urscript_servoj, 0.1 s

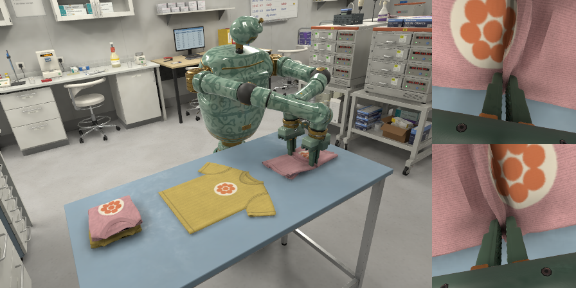R joints 102 -9 -117 29 -93 94 6, 640 -23 18, -5 0 -100, -1 100 0, 8. L joints 100 6 -99 83 111 -94 107, 521 -25 19, 8 0 -100, 1 -100 0, 7. Torso joints 226. Base. Camera 1318 -837 606, -79 44 -43, 51 86 -7
servoj([1.7802, -0.1646, -2.0502, 0.5007, -1.6167, 1.6424, 0.1089]) # right
rq_move(236) # right
servoj([1.7366, 0.1047, -1.7349, 1.4479, 1.9405, -1.6452, 1.8669]) # left
rq_move(240) # left
set_torso([0.226])
set_base([0.000, 0.000, 0.0000])

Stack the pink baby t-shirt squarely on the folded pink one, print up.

servoj([1.8052, -0.1508, -2.0475, 0.5336, -1.6156, 1.6526, 0.1196]) # right
servoj([1.7547, 0.1063, -1.7288, 1.4556, 1.9621, -1.6580, 1.8726]) # left
rq_move(243) # left
set_base([0.000, 0.000, -0.0001])
